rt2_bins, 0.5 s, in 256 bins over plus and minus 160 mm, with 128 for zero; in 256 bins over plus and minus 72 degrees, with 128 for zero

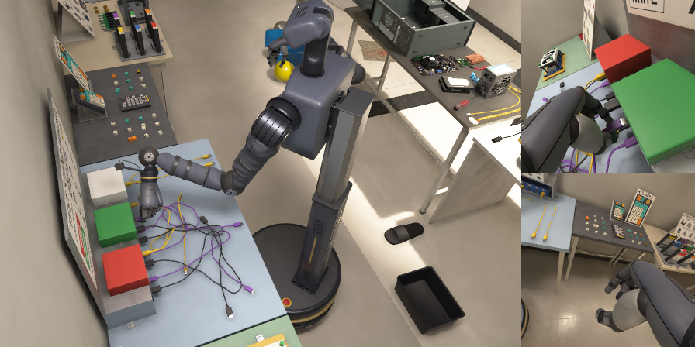R 367 -398 294, -9 18 -98, 90 43 0, 16, tips 15 25 125, 15 69 126, 7 43 74, -10 40 66, -22 39 60. L 418 493 130, 13 27 -95, 78 -63 -7, 3, tips 15 -34 124, 16 -60 125, 6 -45 63, -10 -43 56, -22 -42 51. Base. Camera -358 1142 1423, 30 -60 -74, -87 -49 5

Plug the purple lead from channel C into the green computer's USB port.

0 128 128 128 128 128 128 214 128 128 128 128 128 128 128 128 128 128 128 128 128 128 128 131 132 128 128 128 128 255 128 128 128 128 128 128 128 128 128 128 128 128 128 128 128 128 128 128
